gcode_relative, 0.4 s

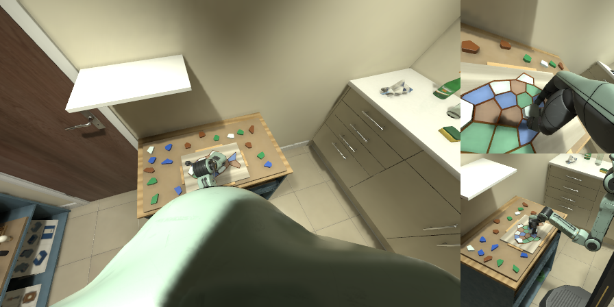R 514 3 54, 2 3 -100, 81 -58 0, 21, tips 19 28 149, 20 81 150, 8 54 76, -14 51 68. Base. Camera 97 -12 862, 52 -9 -85, -17 -99 0

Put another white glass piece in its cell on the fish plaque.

G91 G1 X2.3 Y-2.5 Z16.0 A0.0 B0.0 C0.0 S25.1
M100 (thumb) -0.2 -3.7 0.1
M100 (index) -1.1 3.6 0.2
